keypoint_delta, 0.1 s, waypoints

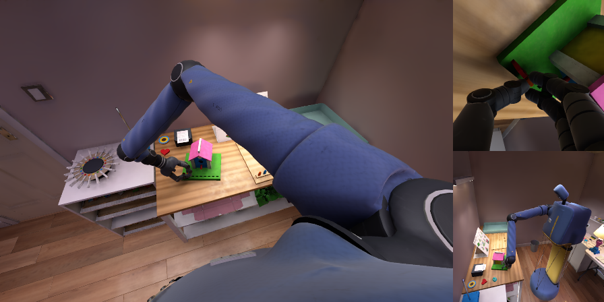R -233 843 522, 53 83 15, 53 -47 70, 0, tips 0 -10 176, 15 10 178, -15 5 176. Base. Head -22 50. Camera 907, 0 77 64, 100 0 0

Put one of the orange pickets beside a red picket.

R501501500498500501498500501t500497500i500503500m500504500 B500500500 E501498
